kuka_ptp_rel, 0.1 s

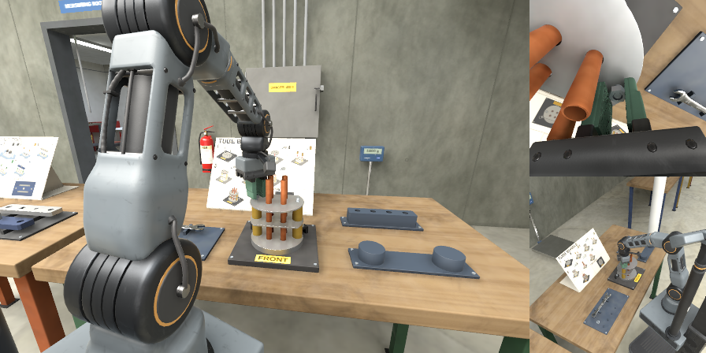R joints -12 11 110 0 60 -51, 455 81 161, 0 0 -100, -89 46 0, 18. Torso joints 484. Base. Camera -77 -261 392, 83 49 -28, 50 -86 -1

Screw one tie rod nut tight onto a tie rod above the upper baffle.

PTP_REL {A1 0.01, A2 0.01, A3 -0.01, A4 0.00, A5 -0.03, A6 11.63}
GRIP(0.5)
